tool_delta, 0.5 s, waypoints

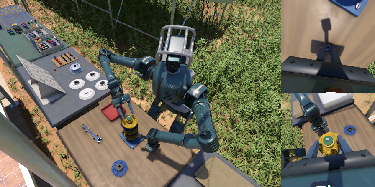R -95 799 596, 41 65 -64, -84 -1 -55, 59. L 55 1036 474, -1 100 1, 59 0 81, 16. Base. Camera 1836, -1 72 70, 100 2 0

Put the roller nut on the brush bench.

R501499514500500500500 L499500509501500500493 B500500500
